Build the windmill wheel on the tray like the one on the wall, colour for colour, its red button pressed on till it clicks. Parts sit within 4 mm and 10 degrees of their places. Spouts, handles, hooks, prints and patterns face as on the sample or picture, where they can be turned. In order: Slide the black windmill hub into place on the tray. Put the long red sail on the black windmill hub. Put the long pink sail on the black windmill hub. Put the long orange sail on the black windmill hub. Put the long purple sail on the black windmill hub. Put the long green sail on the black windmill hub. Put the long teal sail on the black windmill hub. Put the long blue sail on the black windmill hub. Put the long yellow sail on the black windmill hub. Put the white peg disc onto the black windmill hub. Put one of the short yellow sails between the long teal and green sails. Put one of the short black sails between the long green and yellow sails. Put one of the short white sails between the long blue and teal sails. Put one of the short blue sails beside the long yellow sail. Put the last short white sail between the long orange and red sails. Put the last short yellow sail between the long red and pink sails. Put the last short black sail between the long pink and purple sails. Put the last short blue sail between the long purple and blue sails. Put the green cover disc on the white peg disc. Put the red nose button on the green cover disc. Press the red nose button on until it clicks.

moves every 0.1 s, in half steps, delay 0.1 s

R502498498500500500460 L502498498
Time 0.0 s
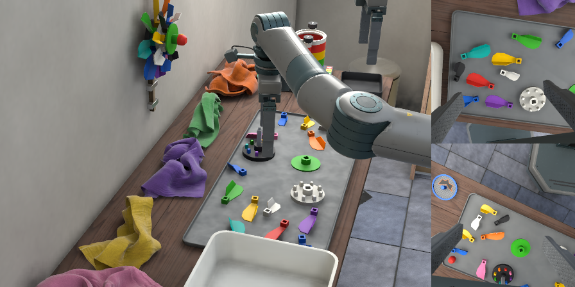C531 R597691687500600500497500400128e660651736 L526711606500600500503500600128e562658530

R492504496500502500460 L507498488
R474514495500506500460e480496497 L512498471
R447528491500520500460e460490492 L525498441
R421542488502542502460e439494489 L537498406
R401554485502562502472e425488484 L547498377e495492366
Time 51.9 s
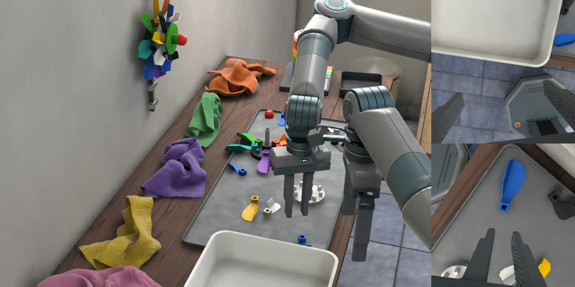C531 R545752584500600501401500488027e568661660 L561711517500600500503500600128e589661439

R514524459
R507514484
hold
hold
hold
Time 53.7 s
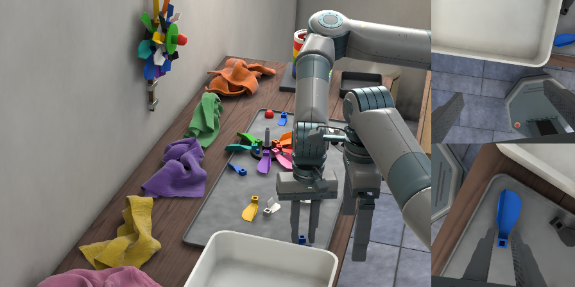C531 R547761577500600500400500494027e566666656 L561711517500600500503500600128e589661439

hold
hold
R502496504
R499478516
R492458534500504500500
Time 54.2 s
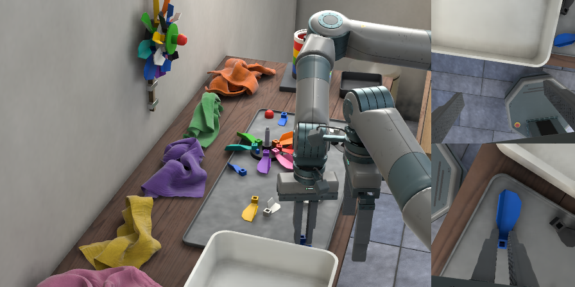C531 R547761577500600500400500494015e566666656 L561711517500600500503500600128e589661439

R478448575500518500500e521464563
R466452618500532498500
R458462650500546498500
R453474667500554500500
R451484671500558500500
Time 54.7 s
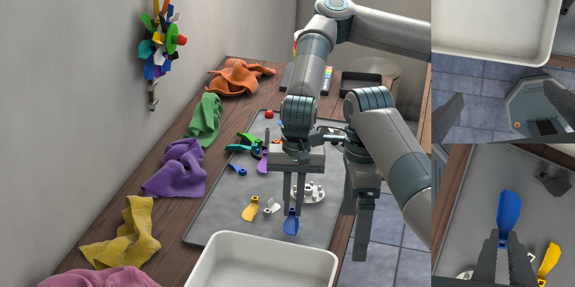C531 R541753597500600500401500513015e571660670 L561711517500600500503500600128e589661439

R451490671502558500500e556500605
R451494671502558500500e555500593
R451496671502560500500e557502587
R451500673502560502500e554506577
R451502673500560502500
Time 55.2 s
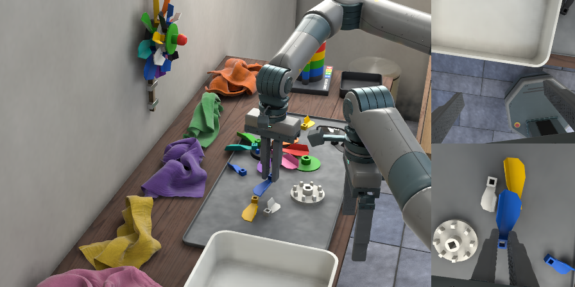C531 R530751635501600500417501555015e585660695 L561711517500600500503500600128e589661439

R453504667500554502500
R456504655502546500500
R465508626502530500500
R473510592502516500500
R485510555
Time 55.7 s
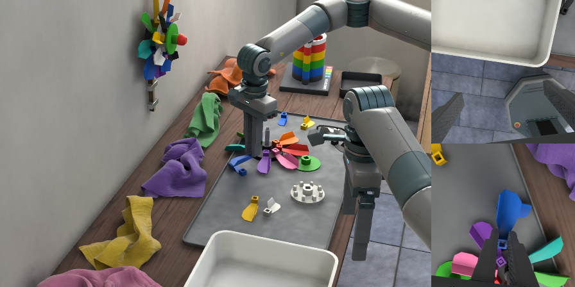C531 R521753662501600499436501576015e592663704 L561710517500600500503500600128e589661439

hold
hold
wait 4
R502496498
R502496496
hold
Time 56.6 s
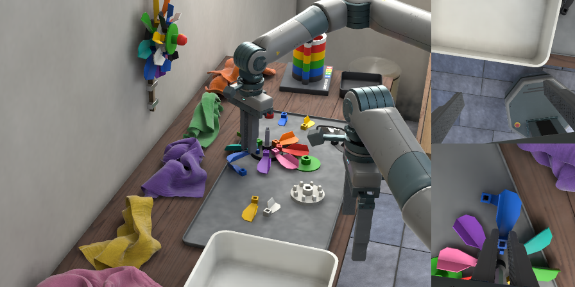C531 R520754667500600500437500577015e593665705 L561711517500600500503500600128e589661439

hold
hold
hold
R515498513500502502500
R525498525500504502500
R530500530
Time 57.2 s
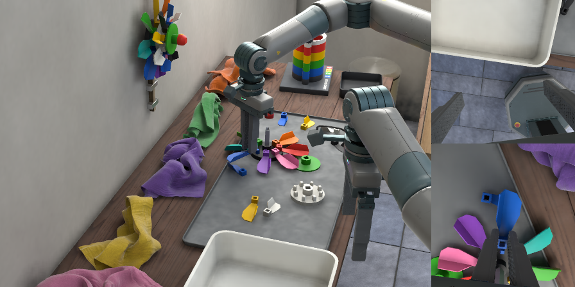C531 R521754668500600500437500578015e593664706 L561711517500600500503500600128e589661439

R525500525
R517502515
R508502506500500498500
R504506502e492498492
R502508500
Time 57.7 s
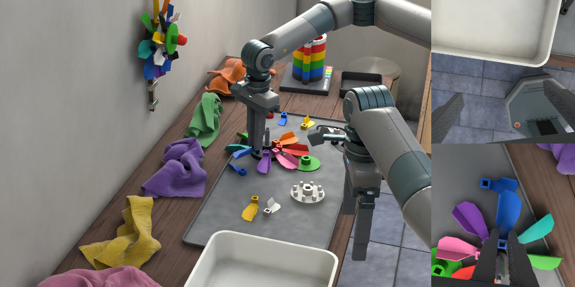C531 R524754672500600500438500578015e598665710 L561711517500600500503500600128e589661439

R502512500
R502516500
R502516500
R502514500
hold
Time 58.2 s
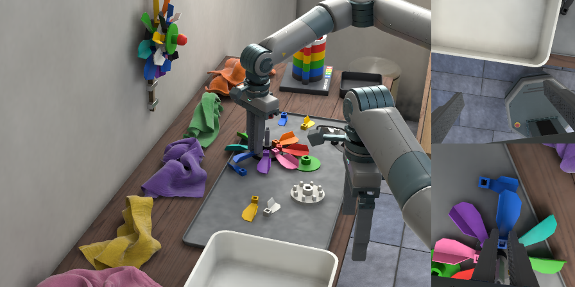C531 R524757672501600500438500578015e597665709 L561711517500600500503500600128e589661439

hold
hold
hold
R502498498500500502510
R502498498500500502503
hold
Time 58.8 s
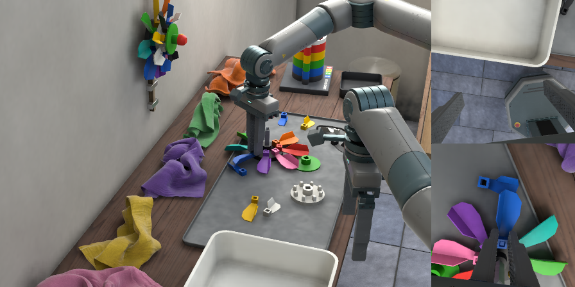C531 R524758672500600500438500578024e597666710 L561711517500600500503500600128e589661439

R502498500500500500500
hold
hold
hold
hold
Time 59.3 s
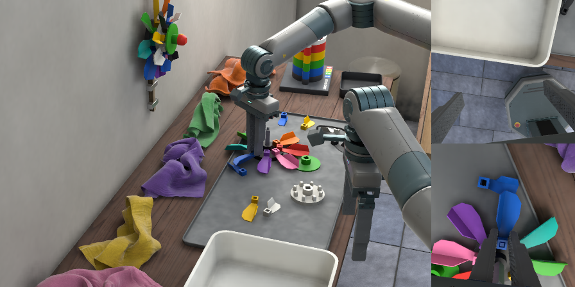C531 R524758672500600500438500578018e597666710 L561711517500600500503500600128e589661439

hold
R502482500
R502466496500502500500
R501452476500510500500
R499448452500526500500
R498458430500558500500
R495472416500592500509
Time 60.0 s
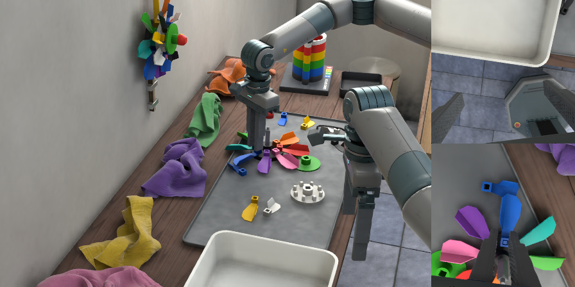C531 R524752669500600500442500582018e597663709 L561710517500600500503500600128e589661439

R497484410500614500500e459478452
R497492408500626500500e457480448
R497494410500630500500e457478444
R497496412500632500500
R497498410500632500500
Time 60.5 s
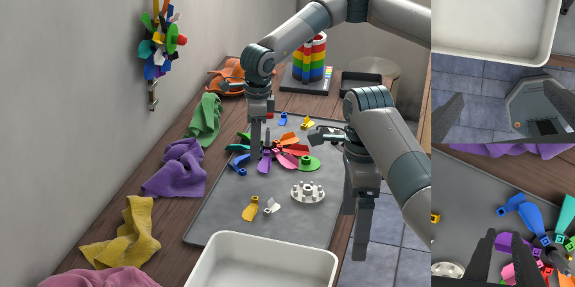C531 R523749651500600500513500599027e589658700 L561711517500600500503500600128e589661439

R497500410500632500500
R497502410500632500500
R497504412500632502500e460484434
R499510410500632502500e460486430
R497516406500632502500e458490422
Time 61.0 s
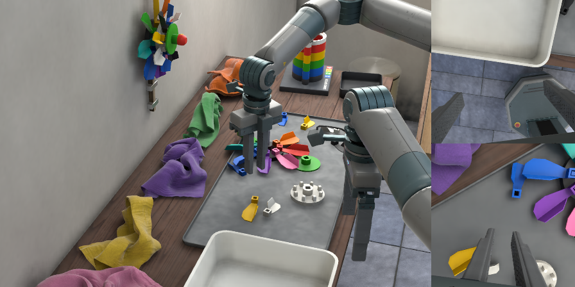C531 R522749633500600500587500549027e581655688 L561711517500600500503500600128e589661439

R497526416500612500500e462502428
R498536432498580500500e467514440
R500534458498546500500
R501524478
hold
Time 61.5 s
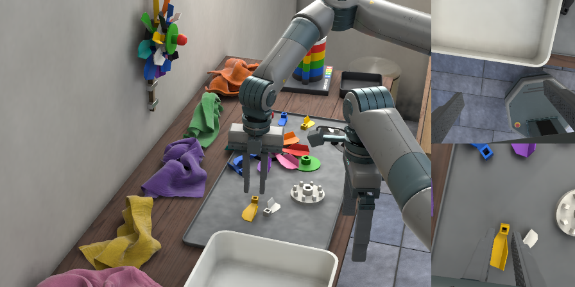C531 R521755617500600500598500481027e574654676 L561711517500600500503500600128e589661439

hold
hold
hold
R502510502
R502522502
R502526502
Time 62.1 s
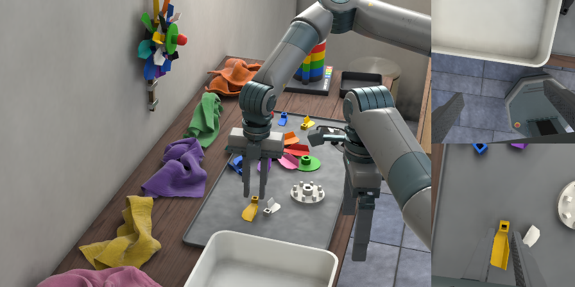C531 R521757616500600500598500478027e574656675 L561711517500600500503500600128e589661439

R502522500
R502514500
R502508502500500500473
hold
R502500502
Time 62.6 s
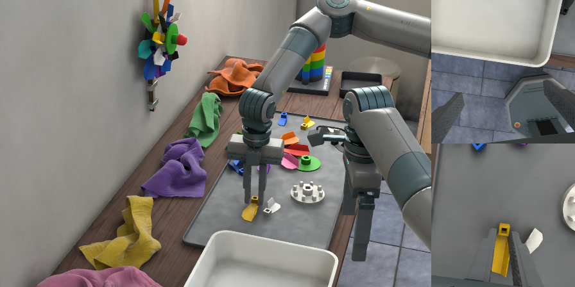C531 R521761616500600500598500478015e573658674 L561711517500600500503500600128e589661439

hold
R502496502
R502474502500498500500
R500446508500490500500
R499408522500464500500
R496386542500434500500
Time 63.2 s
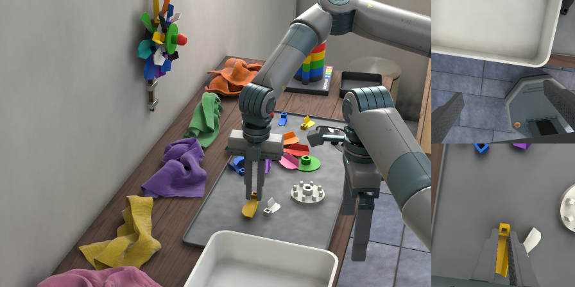C531 R521757617500600500598500481015e574656675 L561711517500600500503500600128e589661439

R494386566500406500500e533496562
R491402587500388500500e534542578
R488428605500380500500e534554578
R484450615502380500500
R484468621502380500500
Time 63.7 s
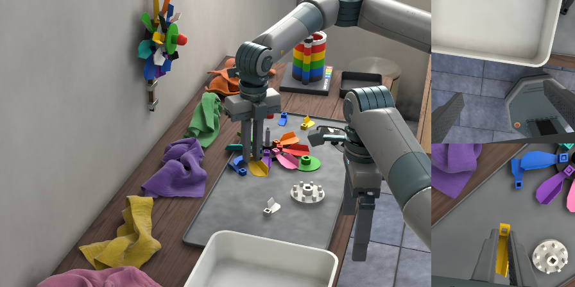C531 R519737632500600499588500548015e581656688 L561711517500600500503500600128e589661439

R486480619502380500500
R486488621500380500500
R488494621500380500500
R490498621500380500500
R497500622500380500500
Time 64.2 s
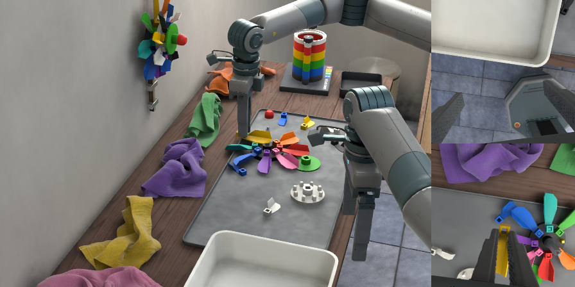C531 R515733656500600500523500597015e588661699 L561711517500600500503500600128e589661439

R505498622500380500500
R521498621500378502500e543510548
R542498618500372502500e559508559
R569508600502366500500e576512568
R592524575502364500500e582518570
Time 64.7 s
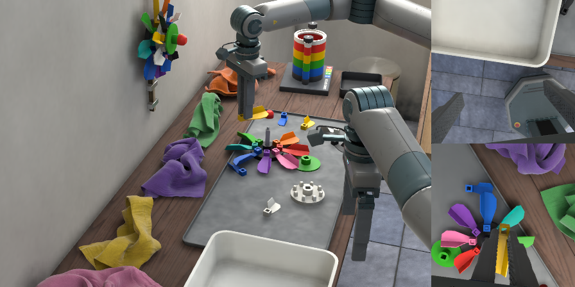C531 R519734681500600500440500580015e597663710 L561711517500600500503500600128e589661439

R593556547502376500500
R576588528500394498500
R549598513500424498500
R526588507500454498500
R512560501500478500500
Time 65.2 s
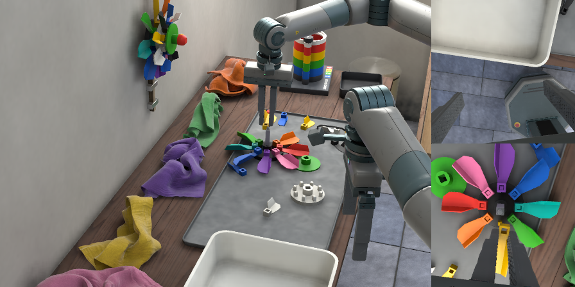C531 R533748690500600500402500518015e611670721 L561710517500600500503500600128e589661439

R506530500
hold
hold
hold
R504500500
R504504500
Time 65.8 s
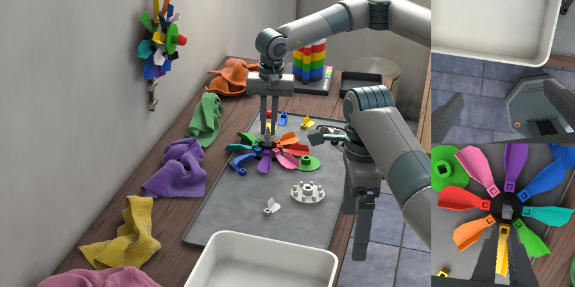C531 R534754690500600500401500511015e612673722 L561710517500600500503500600128e589661439

R504506500
R504508500
R502512500
R502516500
R502516500
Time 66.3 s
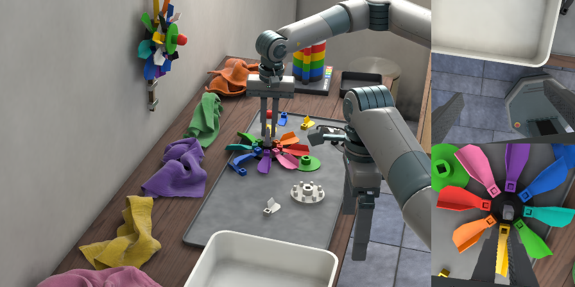C531 R535755690500600500401500512015e612674722 L561710517500600500503500600128e589661439

R502512500
hold
R502502498
hold
hold
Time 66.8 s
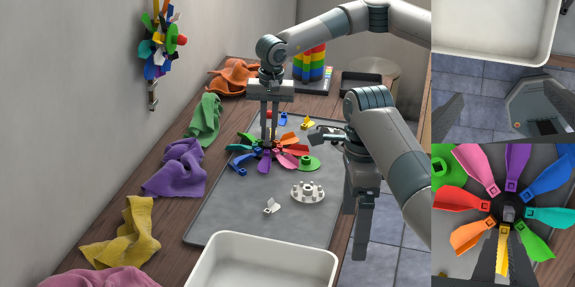C531 R535758690500600500401500512015e612675722 L561711517500600500503500600128e589661439

hold
R502498500500500500510
R502498500500500500503
hold
hold
hold
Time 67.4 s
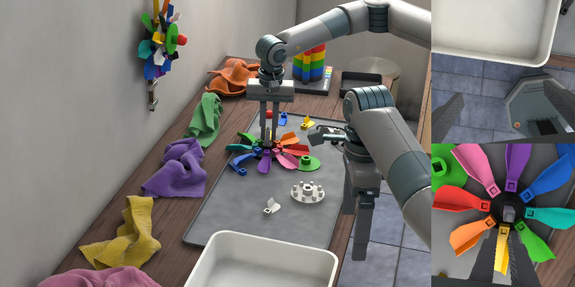C531 R535758690500600500401500512018e612675722 L561711517500600500503500600128e589661439

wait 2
R502482498
R504466498
R518448491500504500500
R537442480500512500500
R563454449500536500500e523478513
R580474416500564500511e517482509
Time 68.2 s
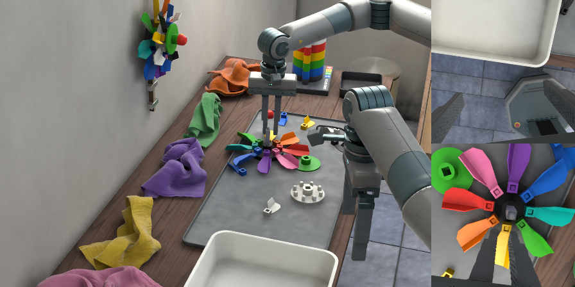C531 R537752689500600500401500514018e614672723 L561711517500600500503500600128e589661439

R576488388500586500500
R561494371498596500500
R543498360498600500500
R532500354498600498500
R526500352498602498500e421492444
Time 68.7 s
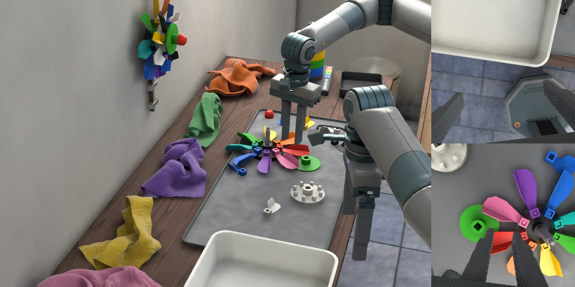C531 R550749665499600500427499569029e611670721 L561710517500600500503500600128e589661439

R524502352498602500500
R522506355500598500500
R520512359500590500500
R517520377498572500500
R513528407498548500500
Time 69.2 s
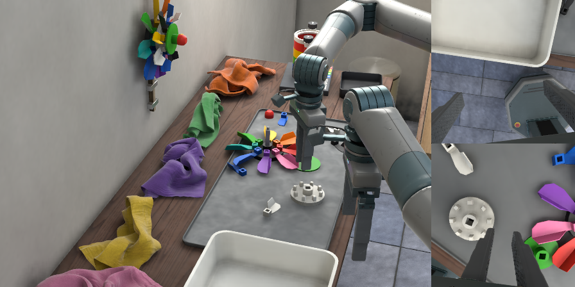C531 R554750638500600501481499598029e597669710 L561711517500600500503500600128e589661439

R509528441e462514458
R506520470
hold
hold
hold
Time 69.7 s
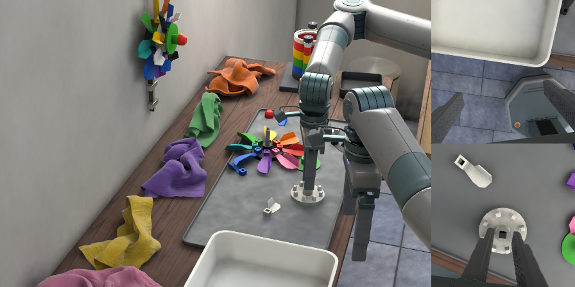C531 R556755626500600500502500600029e589671702 L561711517500600500503500600128e589661439

hold
hold
hold
R502498502
hold
hold
R500498502
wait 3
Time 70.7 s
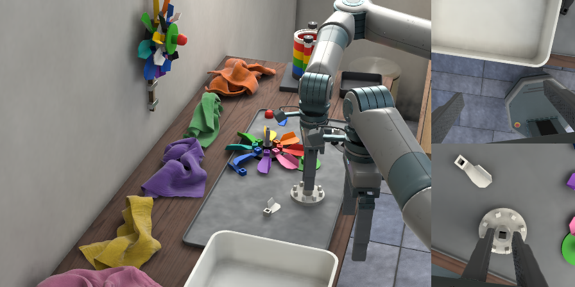C531 R555755626500600500502500600029e589671702 L561711517500600500503500600128e589661439

R504514500
R504526500
R504532500
R502526500
R502516500
R502508500500500500471
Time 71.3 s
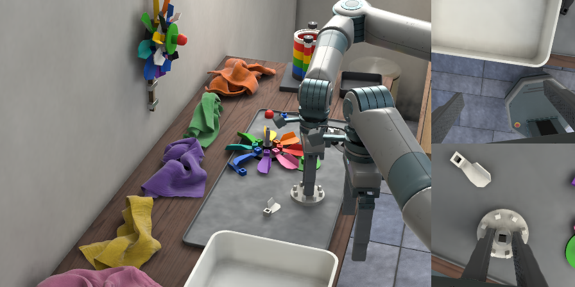C531 R556759626500600500502500600029e589674702 L561711517500600500503500600128e589661439

hold
hold
hold
R502496500
R500472502
R500442506500502500500
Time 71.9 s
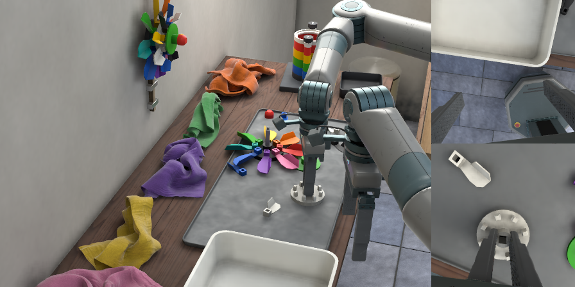C531 R556760626500600500502500600020e589675702 L561711517500600500503500600128e589661439

R497402526500504500500e521446521
R493378554500506500500e540434538
R485382593500508500500
R479404627500508500500
R474440654500510500500
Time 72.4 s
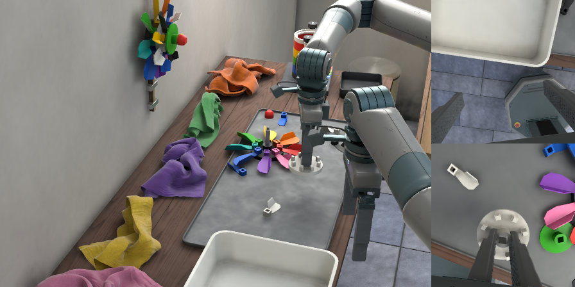C531 R554740636500600500505500600020e595665707 L561711517500600500503500600128e589661439

R473468666500510500500
R473490666502508500500e579506560
R474500656502508500500
R479508627
R485512595
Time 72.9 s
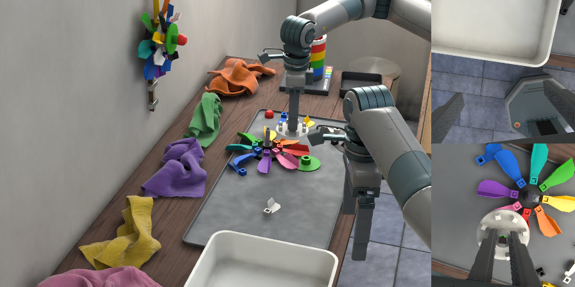C531 R548735668500600499511501599020e612665721 L561710517500600500503500600128e589661439

R493512556
hold
hold
hold
hold
hold
